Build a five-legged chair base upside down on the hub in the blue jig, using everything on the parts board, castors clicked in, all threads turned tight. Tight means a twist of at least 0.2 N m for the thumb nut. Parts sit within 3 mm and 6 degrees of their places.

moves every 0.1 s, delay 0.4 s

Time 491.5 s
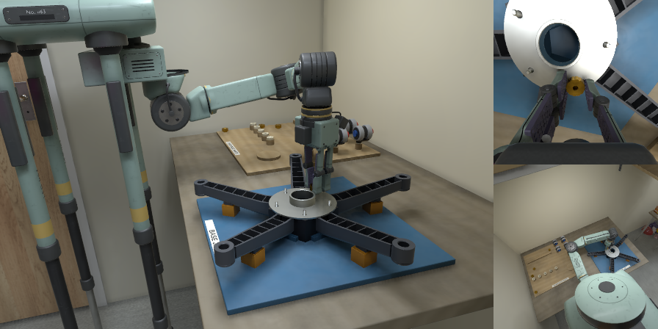C520 R537582437500600500454500589025e531536526

hold
hold
R500498500
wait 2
R500498500500489500510
R500498500500475500506e499494499
R500498500500463500500
R500500500500454500500e497488501
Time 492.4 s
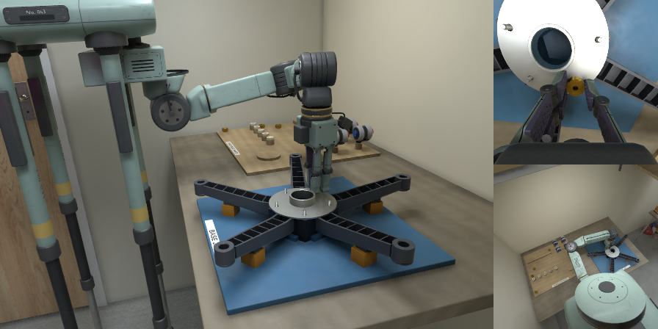C520 R537582437500600500463500593025e531535526

R500501500500450500500
R500500500500449500500e497488501
R500500500500449500500
R500500500500449500500e496486501
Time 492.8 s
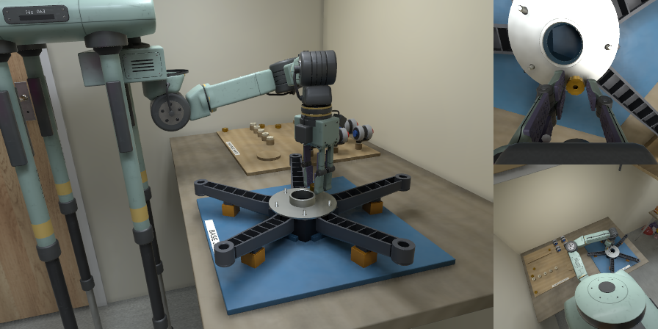C520 R536581437500600500435500576031e530533526

R500500500500449500500
R500500500500449500500e495485502
R500500500500449500500
R500499500500449500500e500499500
